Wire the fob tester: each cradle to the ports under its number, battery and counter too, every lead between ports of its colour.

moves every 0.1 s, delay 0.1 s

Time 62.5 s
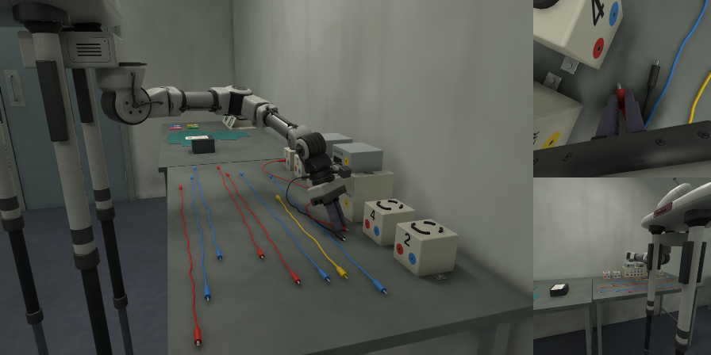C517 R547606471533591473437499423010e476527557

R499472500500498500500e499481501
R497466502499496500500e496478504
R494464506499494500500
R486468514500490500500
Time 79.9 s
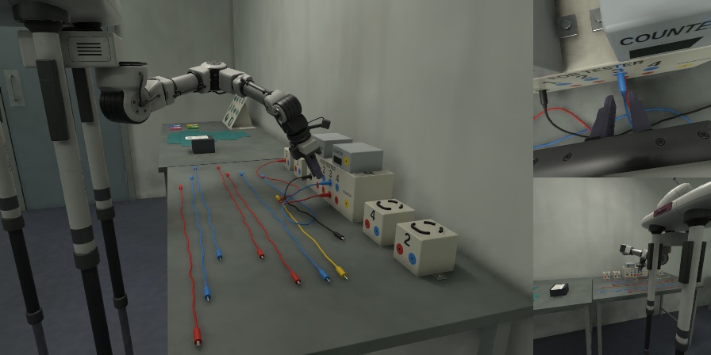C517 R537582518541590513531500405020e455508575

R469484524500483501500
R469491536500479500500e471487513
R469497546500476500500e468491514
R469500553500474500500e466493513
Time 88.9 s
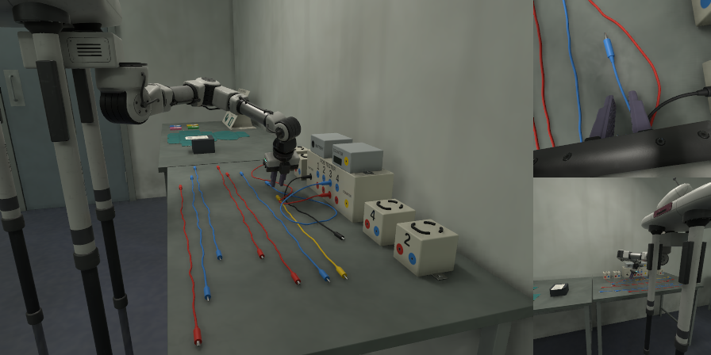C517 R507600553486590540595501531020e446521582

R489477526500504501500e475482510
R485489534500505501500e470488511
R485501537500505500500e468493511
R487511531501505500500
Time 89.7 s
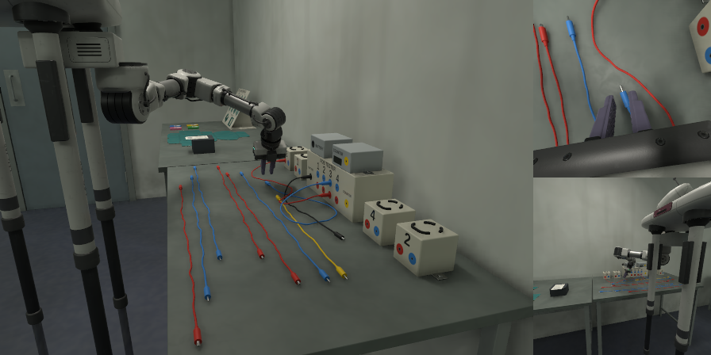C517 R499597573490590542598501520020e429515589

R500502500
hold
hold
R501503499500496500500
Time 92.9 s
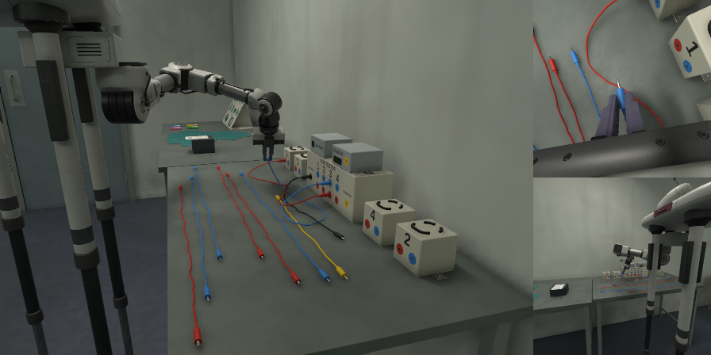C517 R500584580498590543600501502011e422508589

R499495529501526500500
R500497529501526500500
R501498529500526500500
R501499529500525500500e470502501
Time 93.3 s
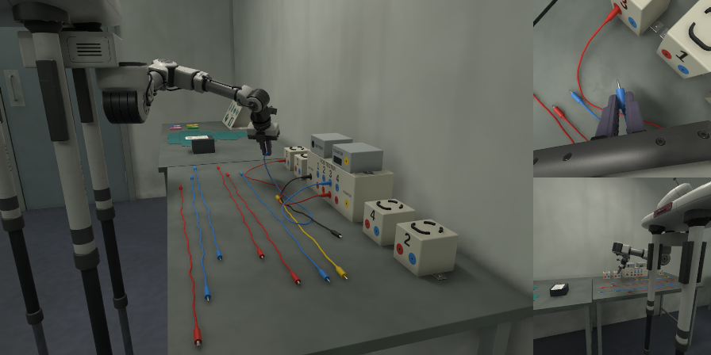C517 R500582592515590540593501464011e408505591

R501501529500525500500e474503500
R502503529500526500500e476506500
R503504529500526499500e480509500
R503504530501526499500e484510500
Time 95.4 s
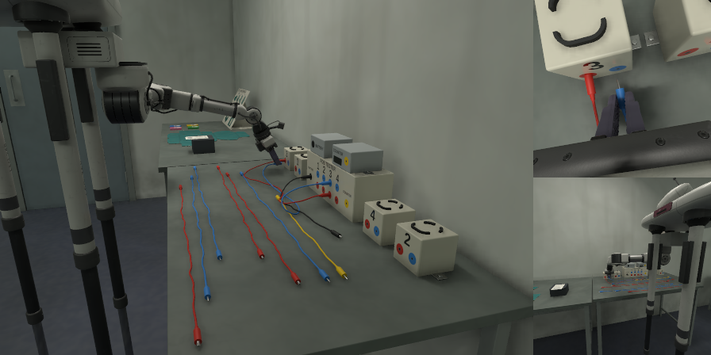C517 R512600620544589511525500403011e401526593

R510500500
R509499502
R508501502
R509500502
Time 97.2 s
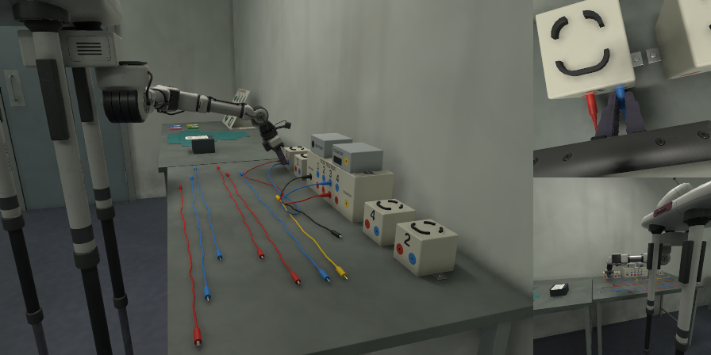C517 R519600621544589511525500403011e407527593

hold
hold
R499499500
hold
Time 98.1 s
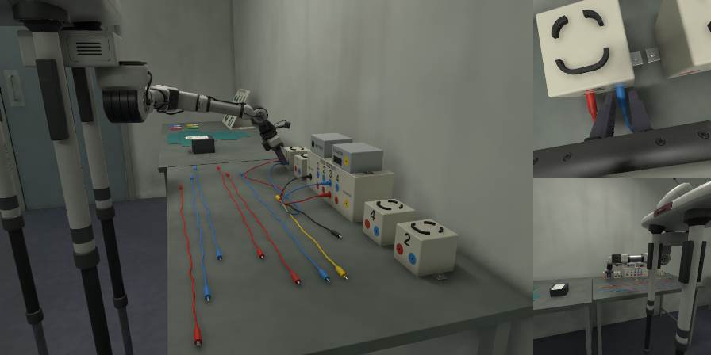C517 R517599621544589511525500403021e405526593

R481479495500496500500
R478476490500494500500
R479475483500491500500
R483479473500486501500e484471496
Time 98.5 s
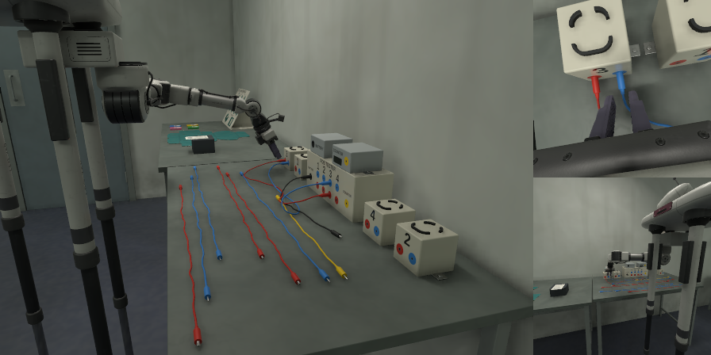C517 R509590617543589515533500405021e395518592

R489484464500483501500e493470496
R495490455500479501500
R499493448499476500500
R501495444499475500500
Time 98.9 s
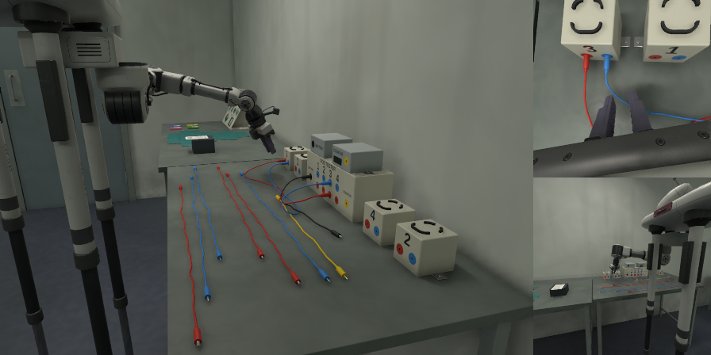C517 R505584604538589524553501415021e395509591

R501496444499475500500e534489499
R502497444499474500500e542491498
R503499444499474500500e549497496
R504502444499474500500e554502494
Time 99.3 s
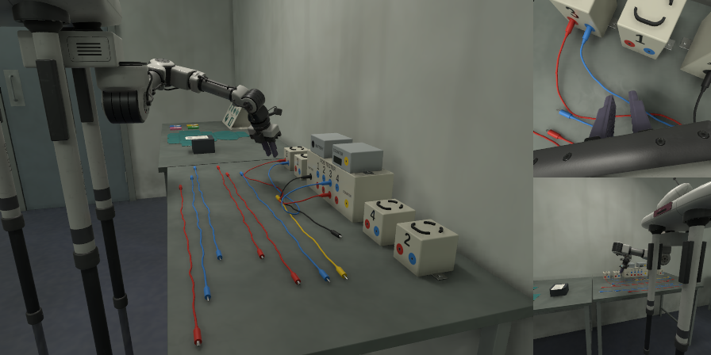C517 R505582580526590536580500441021e408505591

R504503444499474500500e558505490
R504504444499474501500e560509486
R505506444499475500500e559512482
R505508448499476500500e554512479
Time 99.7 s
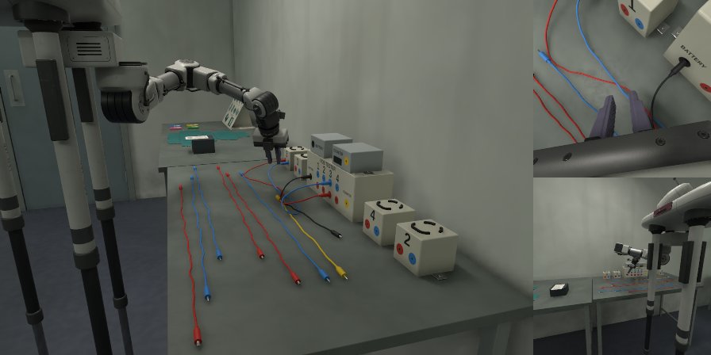C517 R506583556510590542597501475021e432507586

R504510454499477500500
R503515464499480500500
R502521475499484500500
R500524487500488500500
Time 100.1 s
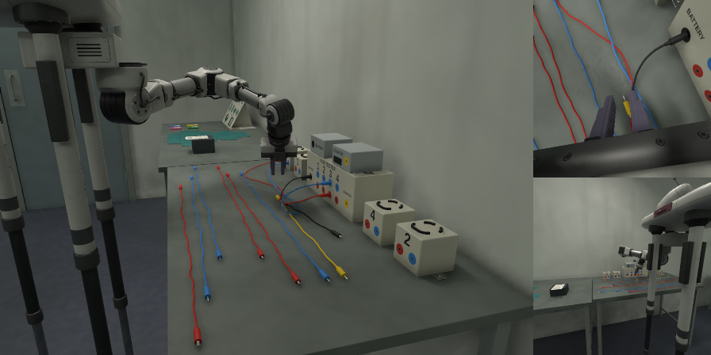C517 R508587536496590543600501508021e452513578

R499523495500491500500
R500518499500494500500e505509497
R500512500
R500505500500499499500
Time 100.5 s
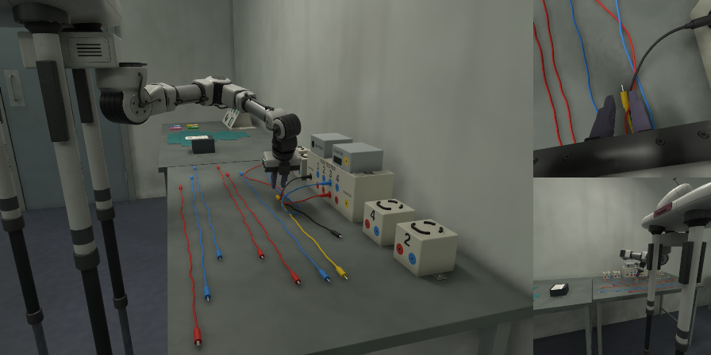C517 R507597532489590542597501523021e458520575

hold
hold
R501501495499501500497
R503501490499502501495
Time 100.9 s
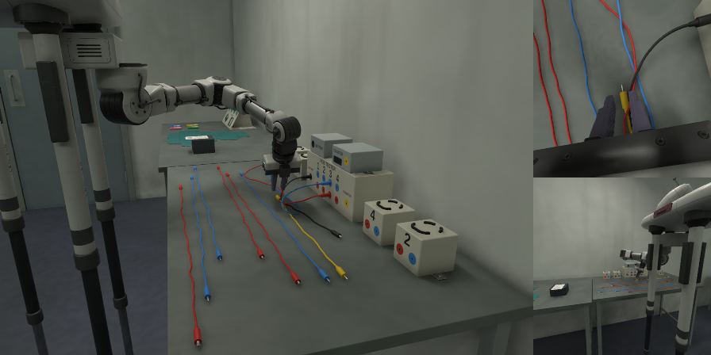C517 R507598532490590542597500523021e458520575

R504500485500503501500
R505500482500503500500
R504500483500503500500
R503500487500502500500
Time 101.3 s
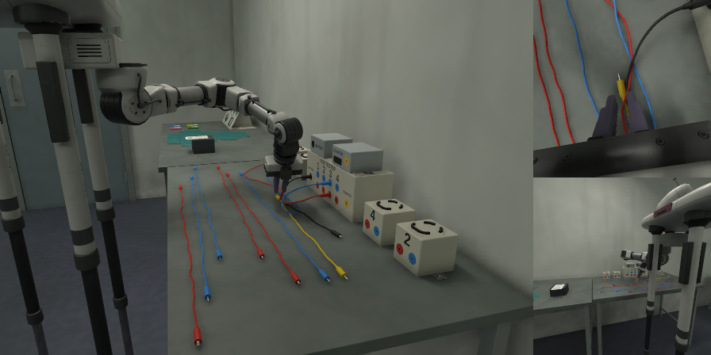C517 R509598525491590542598501519016e463522571

R502500493
hold
hold
hold
R500501500
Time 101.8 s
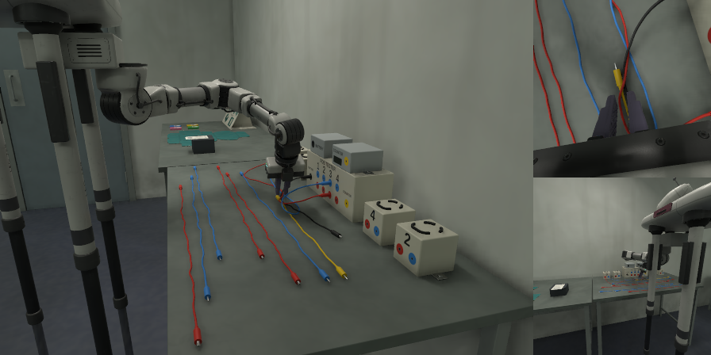C517 R510598523491590542598501518016e464522570

R500504500
R500506500500499500500e503501499
R500506500500498500500e502501498
R500506500500498500500e501503500
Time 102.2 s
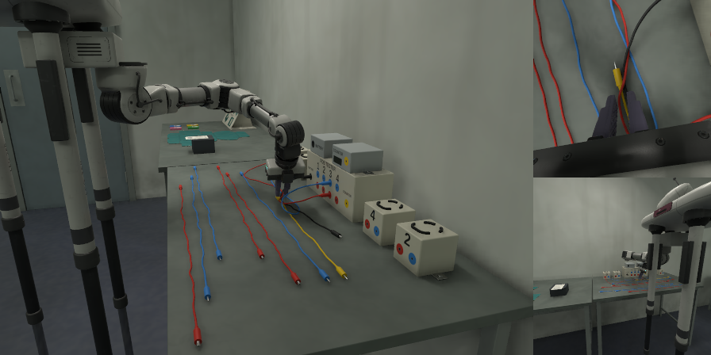C517 R510600523491590542598501519016e464523570

R500506500500498500500e501504499
R501505500
R500506500500499500500
R500506500500499500500
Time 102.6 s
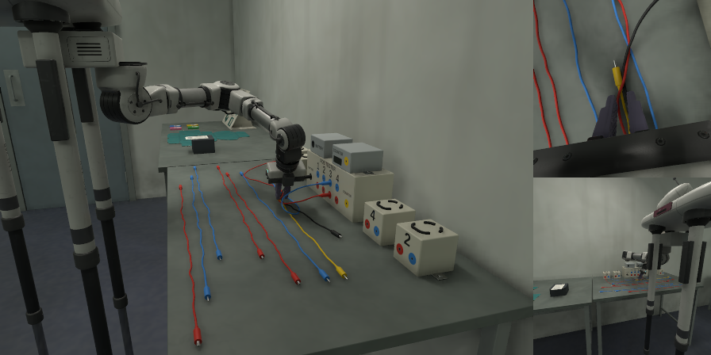C517 R510603523490590542598501522016e465525569

R500505500
R501505500
R500506500
R500506500
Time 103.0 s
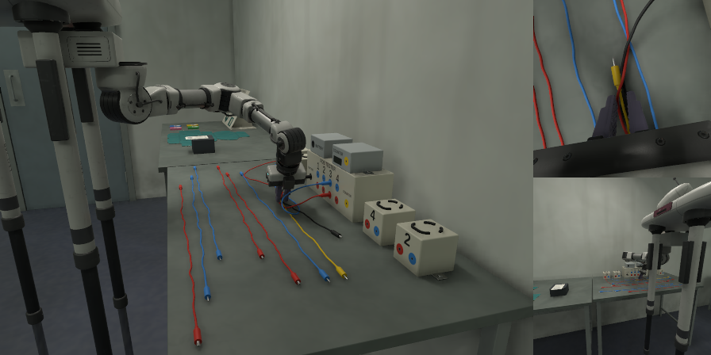C517 R510605523490590542598501522016e465526569

R500506500
R500500500
hold
hold
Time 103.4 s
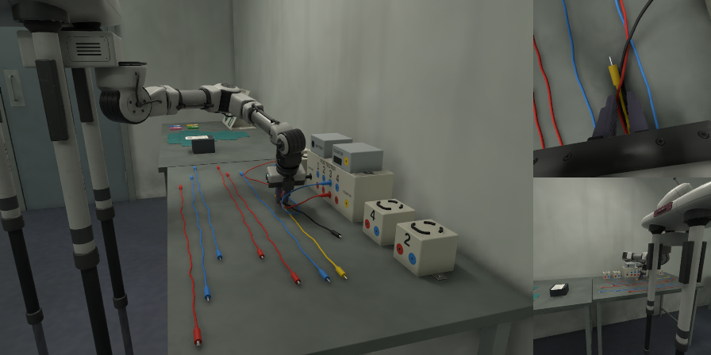C517 R510605523490590542598501522016e465526569

hold
hold
hold
R500500500500500500484
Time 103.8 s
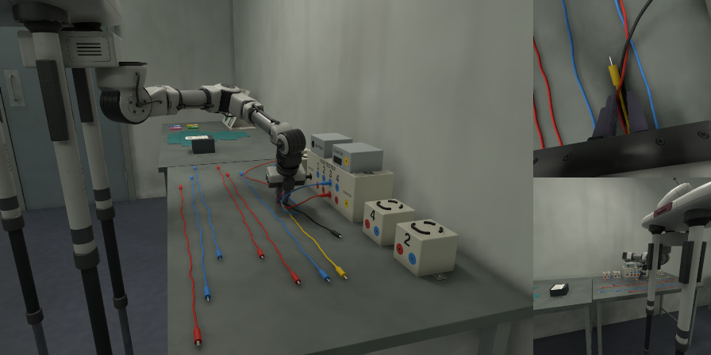C517 R510605523490590542598501522016e465526569

hold
hold
hold
hold
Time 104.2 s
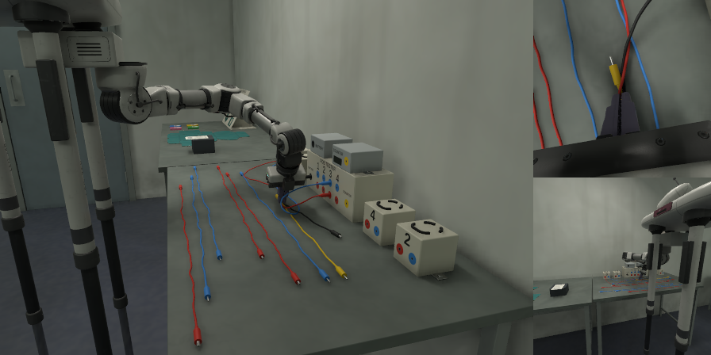C517 R510605523490590542598501522000e465526569

hold
hold
hold
hold
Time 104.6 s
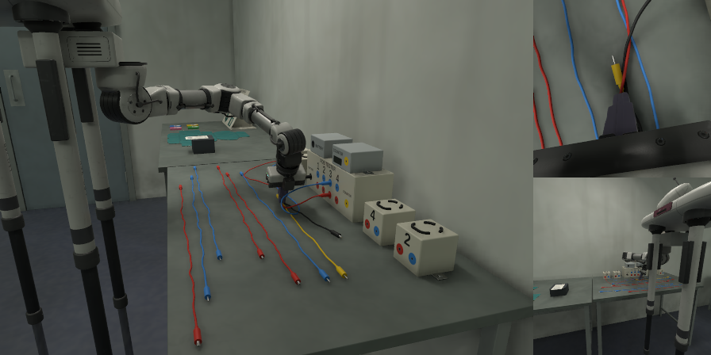C517 R510605523490590542598501522000e465526569

R500501500500499500514
hold
hold
hold
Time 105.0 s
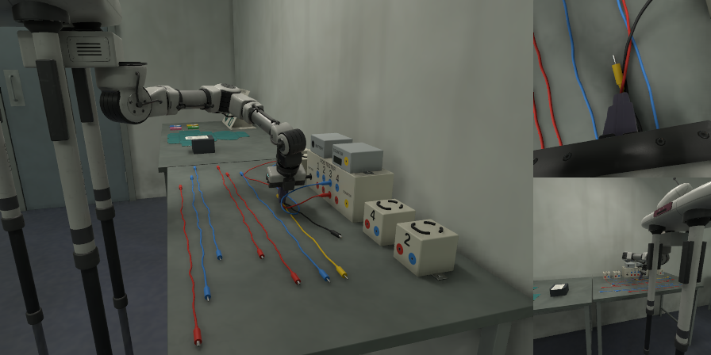C517 R510605523489590542597501523000e465527569

hold
hold
hold
hold
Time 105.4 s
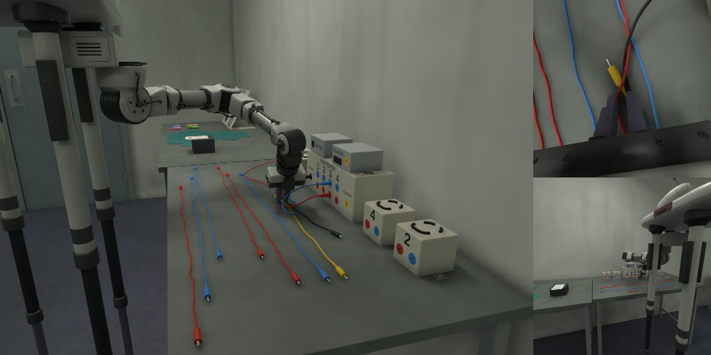C517 R510605523489590542597501523014e465527569

R500495500
R500489500500500500503
R500480500
R500471500500500500505
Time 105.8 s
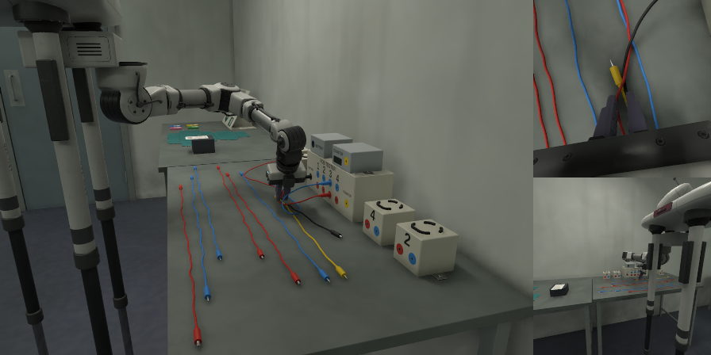C517 R510602523489590542597501523015e465526569

R497466504e494473504
R494466510e490461505
R487471520e479465513
R480479530e469477520
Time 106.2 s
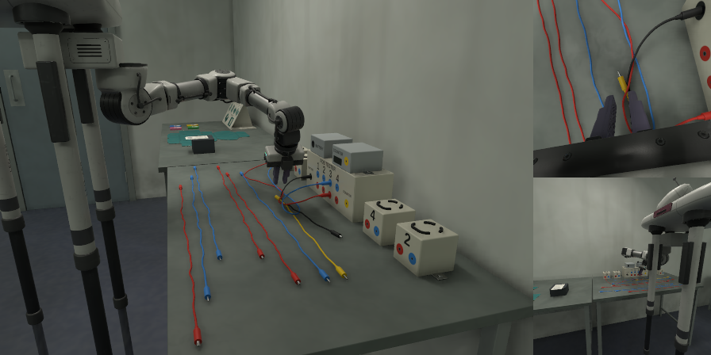C517 R508588526490590542597501523019e462515571

R473488540e457486527
R469492547500499500500e449489528
R467495550e444489526
R466496551e442489521
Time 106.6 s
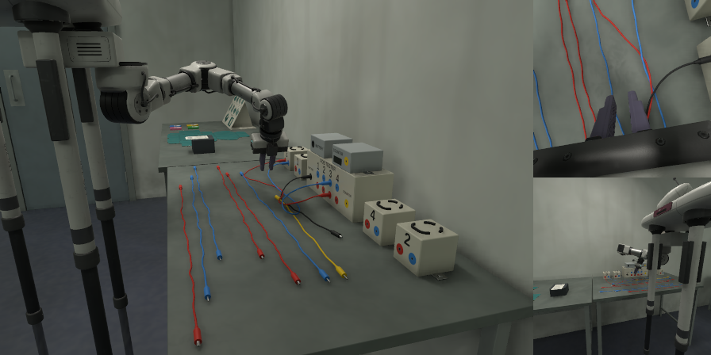C517 R495583547490591541597500524019e439506584

R466497551e440491517
R466498552e440493512
R466501552500499500500e440493508
R466503551e444495503
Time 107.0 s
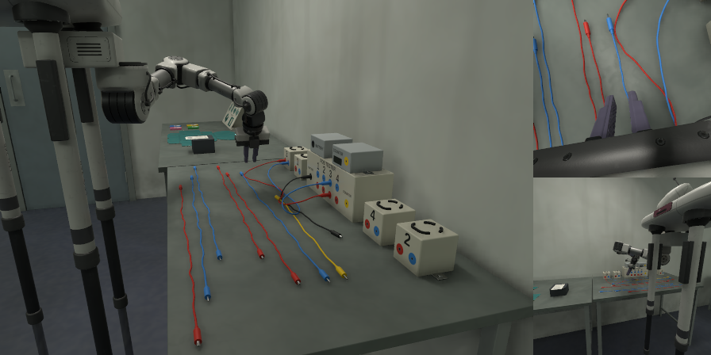C517 R482582566489591541597501524019e419503589

R466504551e447497499
R467505550501499500500e449498497
R469507548e455500495
R472510543e464501494
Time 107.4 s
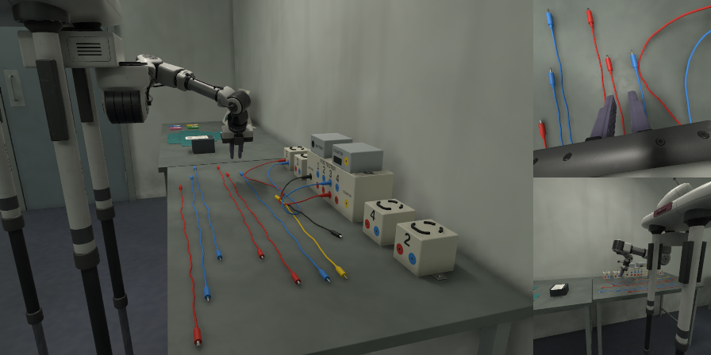C517 R466584590489591541597500525019e390502589

R478515533
R484520523500499500500
R492524512
R498524504
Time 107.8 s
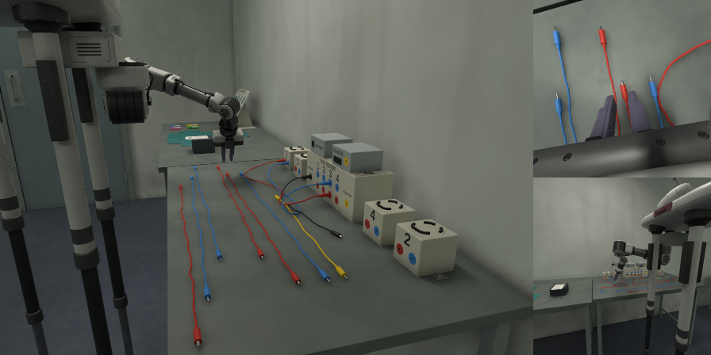C517 R459593601489591541597500526019e382506588

R500518501
R501512500
hold
hold
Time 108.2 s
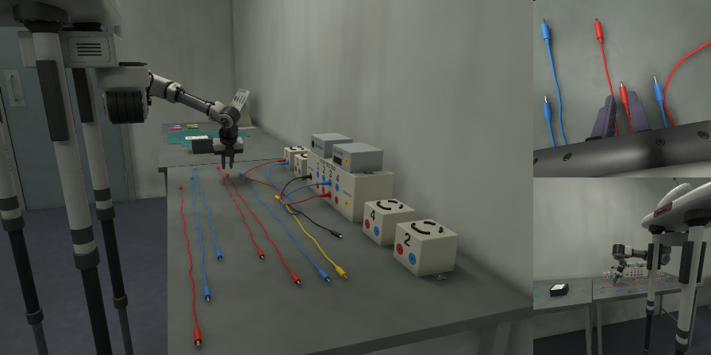C517 R459598601489591541597500526019e383509589

hold
R500504500
R500508502e503502501
R500512503500499500500
R500514503
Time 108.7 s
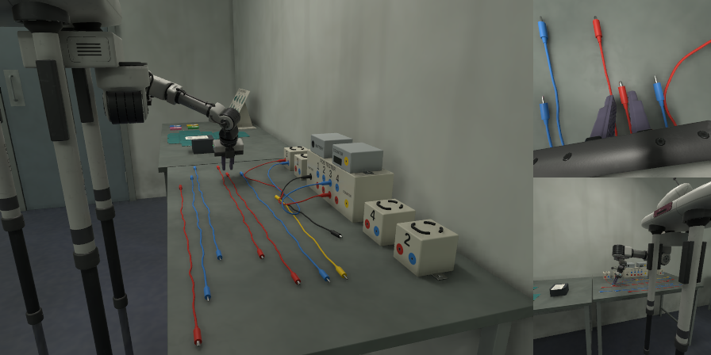C517 R459600602489591541597500526019e384511590

R500514502
R500512501
R500508500
R501505500
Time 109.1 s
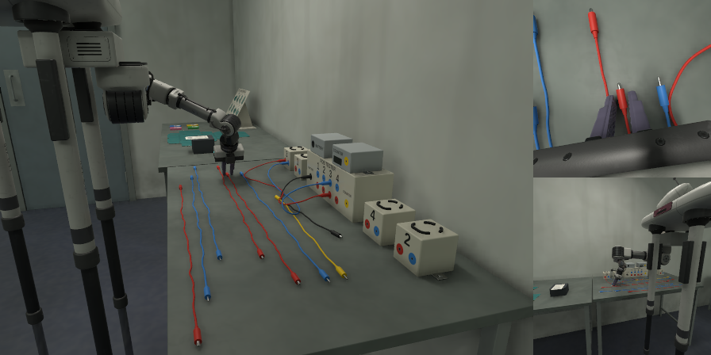C517 R459606602488591541596500527019e385514590

hold
R500503500499500500481
hold
hold
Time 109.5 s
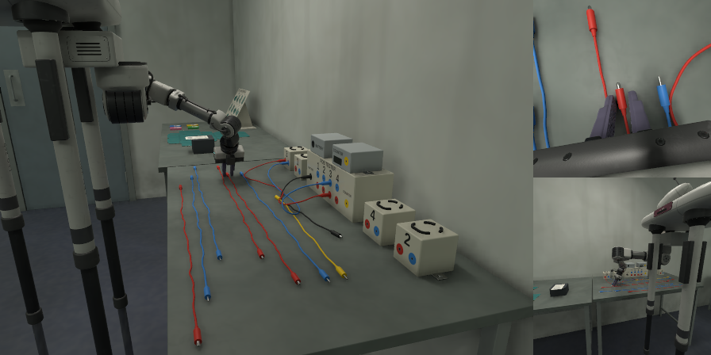C517 R459606602488591540596501527019e385515590

hold
hold
hold
hold
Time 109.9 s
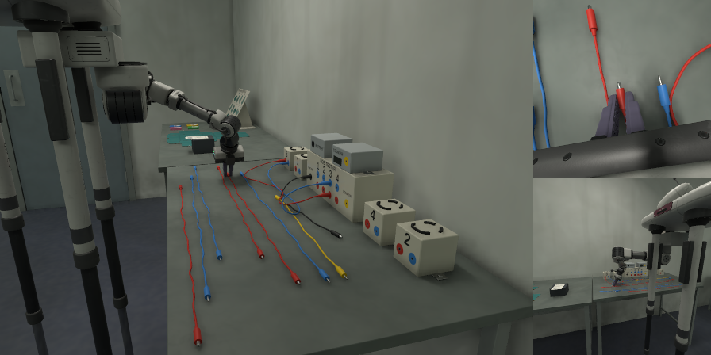C517 R459606602488591540596501527010e385515590

hold
R501498500
R501491500500501500500
R500479501500503500500e494483497
R500469500500504500500e493476495
R502465496500506500500e492476494
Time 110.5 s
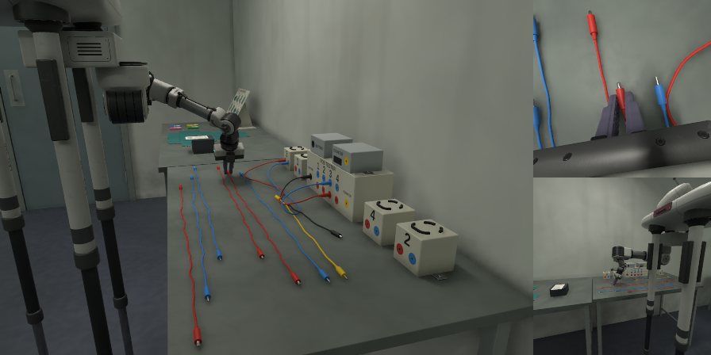C517 R460602602489591541597500525010e384512590

R507465491500508500500e496477494
R515469481500511500500e504480496
R522477471500514500500e512486499
R530486461500518500500e524493502
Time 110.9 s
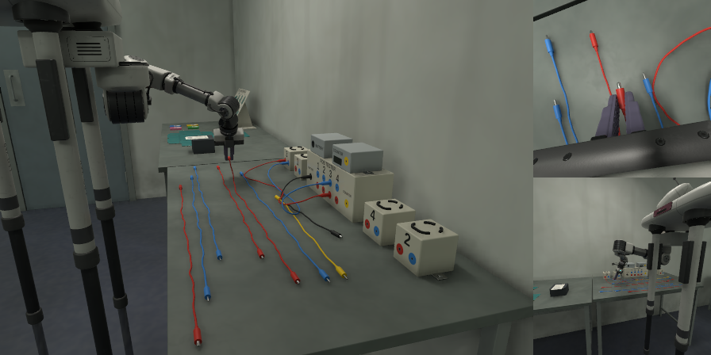C517 R464586596496591542599500510010e384500587

R536493453500520500500e532497505
R539496449500521500500e538500506
R540496448500521500500e544501504
R540497448500521500500e547502502
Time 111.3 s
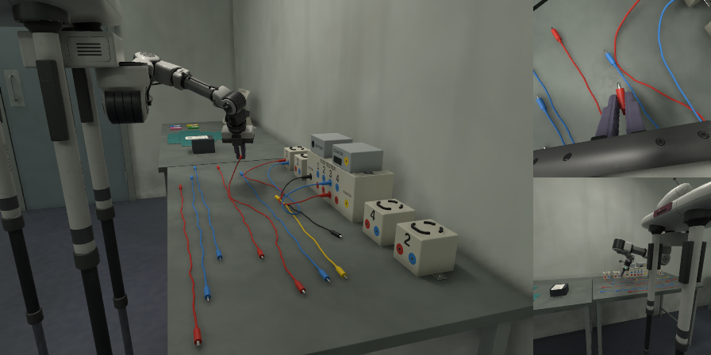C517 R477583579506591542599500485010e395500589

R539497448499521500500e546503500
R539498448499521499500e548503496
R540499447500521499500e550504494
R540501447500521500500e552506491
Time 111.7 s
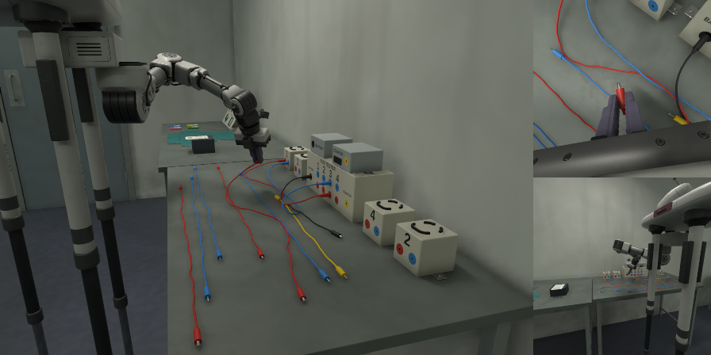C517 R496582554520591537587500452010e422501588

R539502448500521500500e550507488
R539503448499521500500e548507485
R539504448499521500500e547508482
R538504447500521499500e545508480
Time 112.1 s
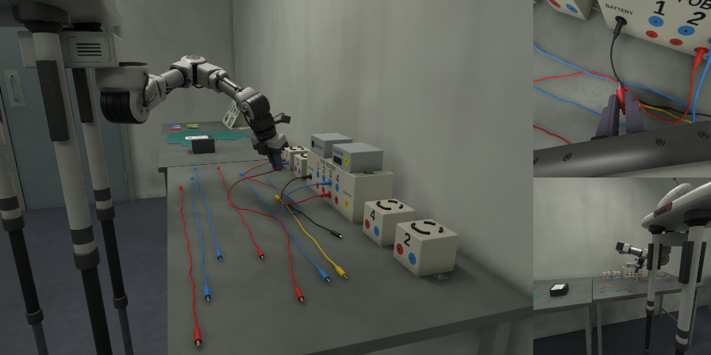C517 R511582534529591530571500429010e438503583

R538505449500521499500e542509478
R535508456500520499500e536509478
R532512464500517500500
R527518477499514500500
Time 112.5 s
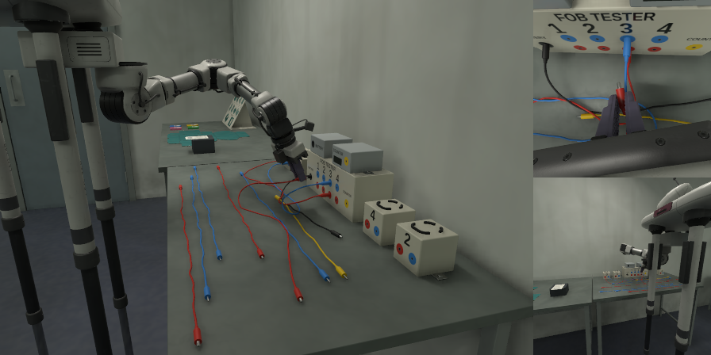C517 R528586510538591519543500410010e460508571

R522523488499512499500
R516525497500509499500
R512523501500506500500e504512499
R509517502500504500500
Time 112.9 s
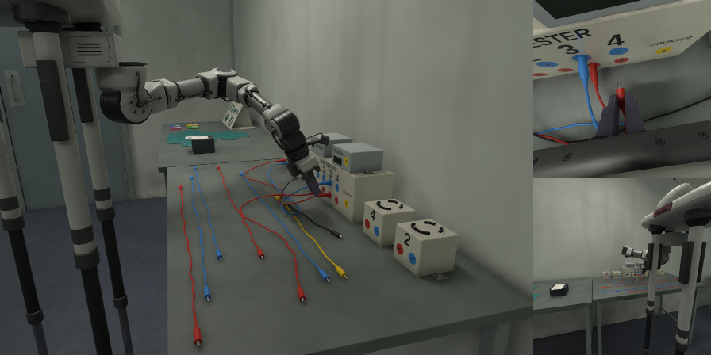C517 R536594505541591512529500404010e463514570

R506511501500503500500
R502506501
hold
hold
